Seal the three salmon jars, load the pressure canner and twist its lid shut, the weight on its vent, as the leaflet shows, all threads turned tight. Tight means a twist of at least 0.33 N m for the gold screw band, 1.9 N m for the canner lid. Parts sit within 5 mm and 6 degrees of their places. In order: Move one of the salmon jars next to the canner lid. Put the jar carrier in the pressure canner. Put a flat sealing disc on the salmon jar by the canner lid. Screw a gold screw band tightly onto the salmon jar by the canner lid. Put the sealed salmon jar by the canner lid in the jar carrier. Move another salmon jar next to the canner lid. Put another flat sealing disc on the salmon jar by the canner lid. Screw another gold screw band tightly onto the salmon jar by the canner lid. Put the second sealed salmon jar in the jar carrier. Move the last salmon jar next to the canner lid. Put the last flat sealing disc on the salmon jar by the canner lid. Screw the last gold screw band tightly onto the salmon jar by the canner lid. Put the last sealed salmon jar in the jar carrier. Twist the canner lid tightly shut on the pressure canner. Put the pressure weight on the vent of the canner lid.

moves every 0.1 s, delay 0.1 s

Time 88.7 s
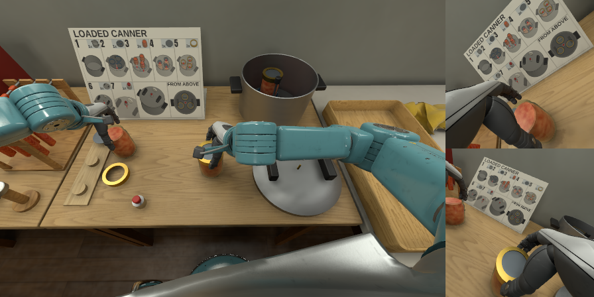C555 R491606324466594499495499600070t515504625i524590625m506588625e580578307 L415607341500600500526500403087t515504625i523402625m506402625e376546261

Rt501524498m500487498
hold
hold
R501493502t502524498 Lt500495500i500505500m500505500
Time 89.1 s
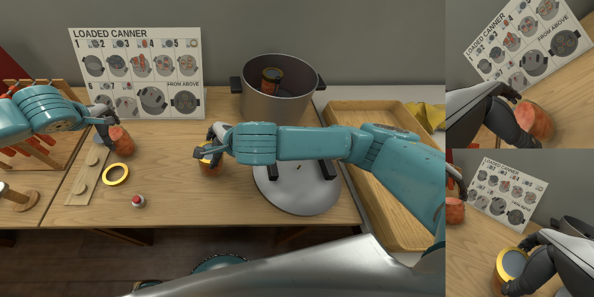C555 R491606323466594499495499600069t515505625i524589626m506588625e580578307 L415608341500600500526500403087t515504625i523402625m506402625e376546261

R503485505 Lt500490500i500510500m500510500
R507477511 Lt500489500i500512500m500512500
R511471516 Lt499490500i500511500m500512500
R514470520e514479506 Lt499499500i500501500m500501500
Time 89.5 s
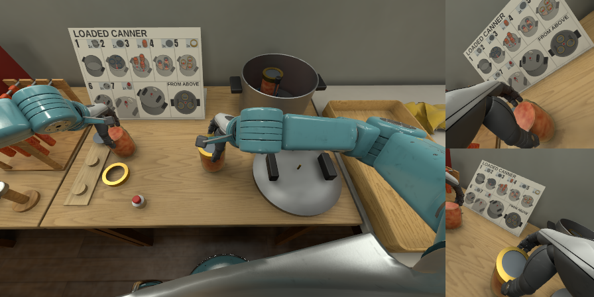C555 R493600327466594499495499600069t515505625i524589626m506588625e581575308 L415608341500600500526500403067t516495625i523413625m506413625e376546261

R516471522e516478505 Lt500492500i500503500m500503499
R517472523501499500500e516480503 Lt501483499i500507500m500507499
R517473523e515481502 Lt501476497i499511499m500511498
R517473524e514482501 Li499511499
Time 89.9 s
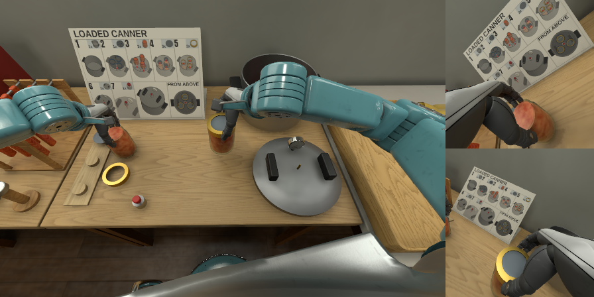C555 R500588336467594499494499600069t515505624i524589626m506588625e587567310 L415608341500600500526500403061t515491625i524415626m506415625e376546261

R517474524e513483500 Lt501476497i499513499m500513498
R517474524e512483500
R517474524500499500500 L501498500
R517473524 L507491498
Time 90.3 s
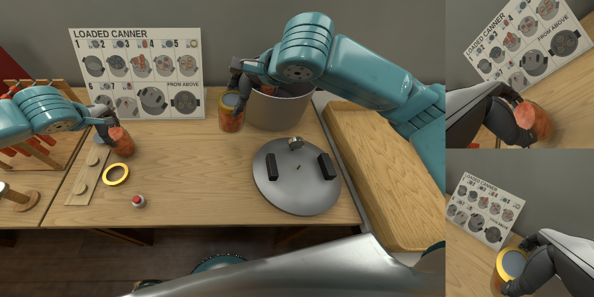C555 R507577346467594499494499600069t515505624i524589626m506588625e592560310 L415608341500600500526500403060t515491625i524416625m506416625e376546261

R517473524 L517484496500499500500
R518475524 L532483493500497500500
R519477524 L545486490500495500500
R520479527 L551492488500495500500e521500528
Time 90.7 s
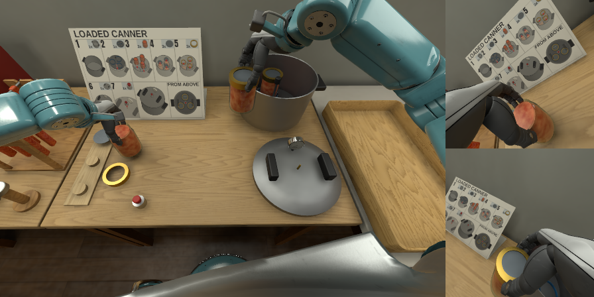C555 R514567357467594498493499600069t515505624i524589626m506588625e595554310 L425603339500600500529500404060t515491625i524416625m506416625e378545264

R521482528501499500500 L553496488500495500500e526502531
R521485529 L552498488500495500500e531504532
R521488529 L552499488500495500500e535505531
R522492529 L552499487500495500500e539506530
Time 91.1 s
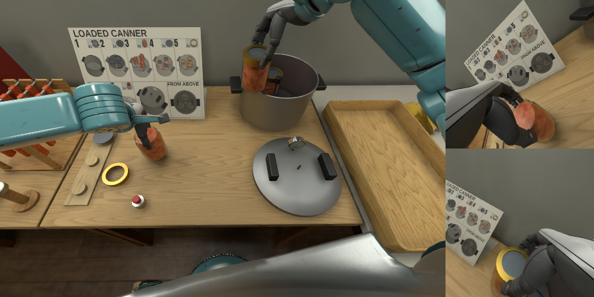C556 R523560369467594498492499600069t515505624i524589626m506588625e597549310 L447601334500600500536500407060t515491625i524416625m506416625e388546276

R522496529500500500500 L553499487500494500500e543507528
R519499526 L553500488500494500500e547507526
R515500522 L552500488500495500500e549507523
R511501515 L551500487499495500500e549505519
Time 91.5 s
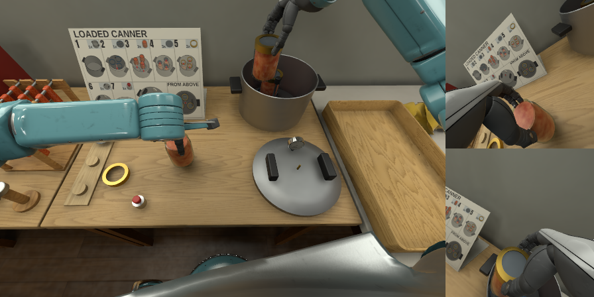C555 R531559381467594498491499600069t515505624i524589626m506588625e596548311 L469602329500600500544500410060t515491625i524416625m506416625e406549288

R508501510 L548501488499496499500e549496516
L537506491500497499500e539496510
R501499501 L524511494501498500500e526503505
L511512497e513507501
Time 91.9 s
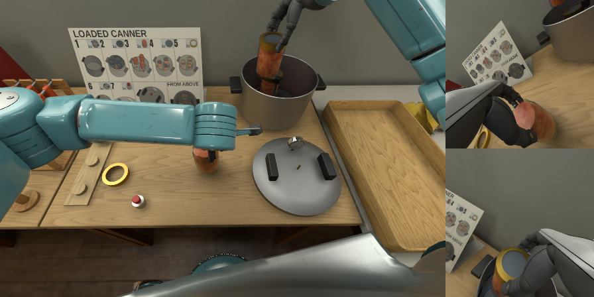C555 R534560384467594498492499600069t515505624i524589626m506588625e595548311 L487604324500600500549500413060t515491625i524416625m506416625e426549295

R500499500500499500500 L503510499e504506499
R500498499t503524498m500488499 L500505500e500503499
L500502499e500501500
hold
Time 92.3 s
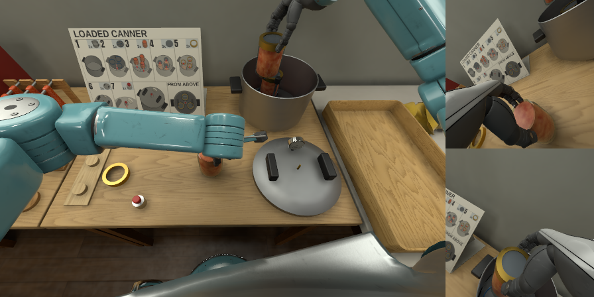C555 R534560384467594498491499600069t515505625i524589626m506588625e595547311 L489608324500600500549500413060t515491625i524416625m506416625e429552295

hold
hold
hold
hold
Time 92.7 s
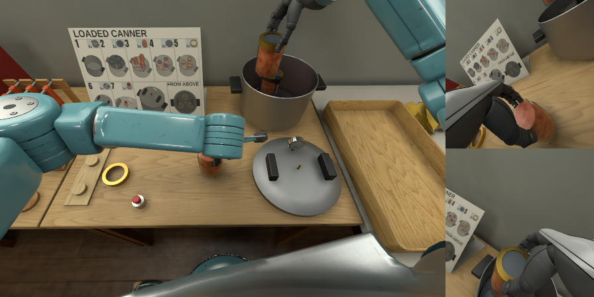C555 R534560384467594498491499600069t516505625i524589626m506588625e595547311 L489608324500600500549500413060t515491625i524416625m506416625e429552295

L500499500
hold
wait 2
R501505500 Lt501479497i499511499m500510498
R501512500 L500500499t500491500i500504500m500504500
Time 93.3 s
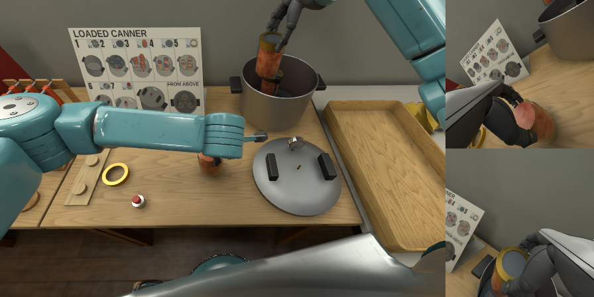C555 R534560384467594498491499600069t516505625i524589626m506588625e595547311 L489608324500600500549500413060t515491625i524416625m506416625e429552295

R501518499 Lt500501500i500499500m500499500
R501521499 L500499499t500501500
R501525500 L499491499t500501500i500498500m500498500
R500527500 L496483501500499500500t500502500i500498500m500498500e497483502
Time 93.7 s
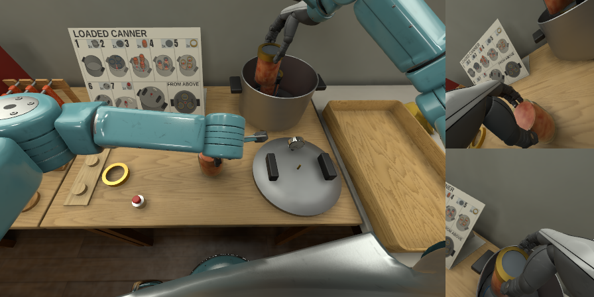C555 R535569384467594498491499600069t516505625i524589626m506588625e597551310 L489607324500600500549500413064t516493625i524414625m506415625e429552295

R500527500t500524498 L482479505500495500500t500504500i500496500m500495500e489474502
R501527499 L466480510500491500500t500509500i500491500m500490500e477472499
R500527500 L455485513499489500500e469476495
R499526500 L451490515499487500500e466484491
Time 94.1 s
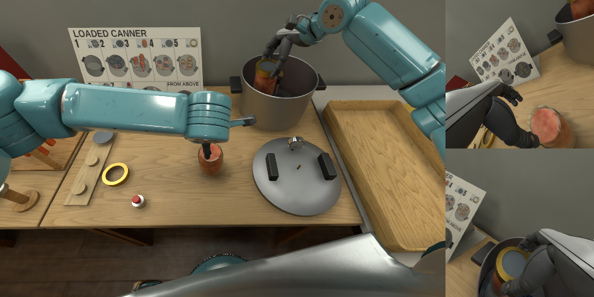C555 R535581384467594498491499600069t515505624i524589626m506588625e598556307 L479599327500600500557500418077t516499625i524407626m506407626e424543295

R500527500 L449495515500486500500e467493489
R501526500 L449500515500486500500e469498488
R500524499 L449505516500487501500e472501488
R499520499 L449507516500487501500e473502487
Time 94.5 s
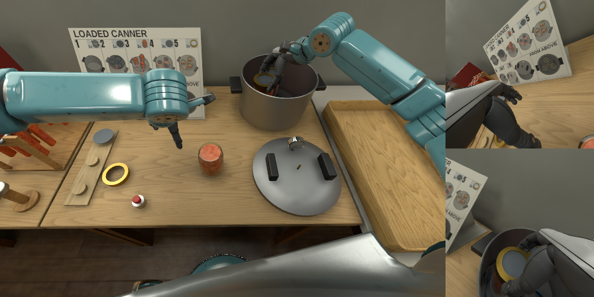C555 R535593385467594498491499600069t515505624i524589626m506588626e599561305 L458598333501600500572499430083t515502625i524405625m506404625e410539291

R500515500 L449508515500487500500e476503487
R500510500 L449508515500486500500e480503488
R500507500 L449509515500486501500e483504489
R500507500 L450509515501487501500e485504490
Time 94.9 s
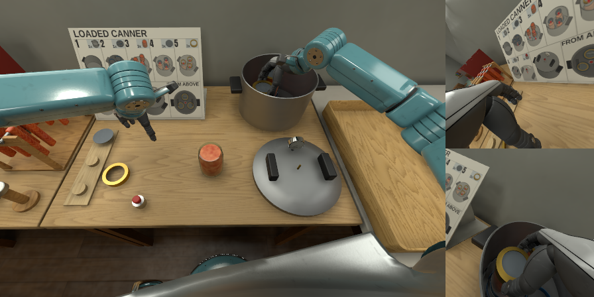C555 R535599384467594498491499600069t515505624i524589626m506588626e599564304 L436601340500600499584499446083t515502625i524405625m506404625e399540286

R501506500 L450509515501487500500e487504491
R501504500t503524498 L449509515500487500500e490504492
R500501500 L449510515500486500500e494505495
R500501500 L451510515501487500500e497507498
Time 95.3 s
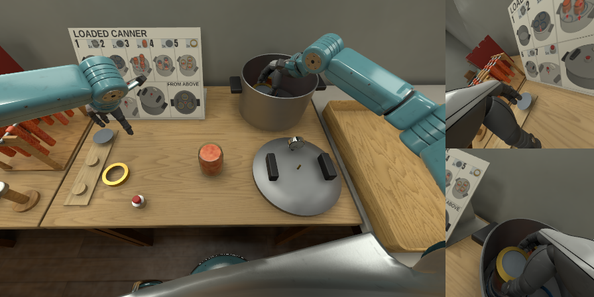C555 R535602385467594498491499600069t515505624i524589626m506588626e598565304 L414605347500600499593499464083t515502625i524405625m506404625e394542282

L455513514501488501500e499512498
L460514512500490501500
L473515508500493500500
L485514505501496500500
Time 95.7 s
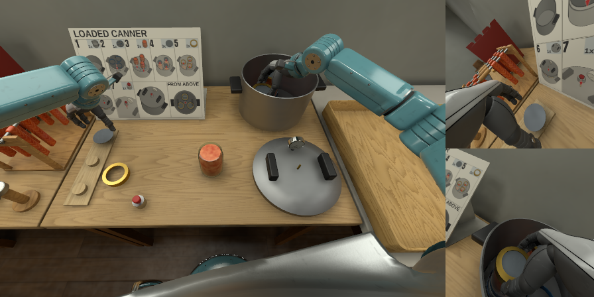C555 R535602385467594498491499600069t516505624i524589626m506587626e598565304 L396611352500600499598500480083t515502625i524405625m506404625e394546281

L495509503
L499503501
hold
Rt500525498
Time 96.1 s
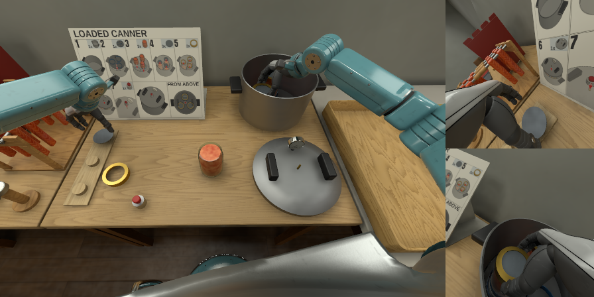C555 R535602385467594498491499600069t516505624i524589626m506587626e598565304 L394614353500600500598500482083t515502625i524405625m506404625e394548281

hold
R500499500
hold
hold
hold
R500499500
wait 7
Rt501520499i499490500m500490499 L500510500
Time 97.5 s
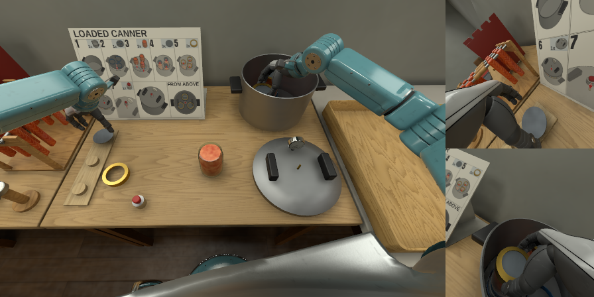C555 R535602384467594498491499600069t515505624i524589626m506588626e598565304 L394614353500600500598500482083t515502625i524405625m506404625e394548281

R500500500t500507500i500496500m500496500 L499519500
Rt500499500i500501500m500501500 L499520499
Rt500499500 L500515500
Rt500499500i500502500m500502500 L500512500
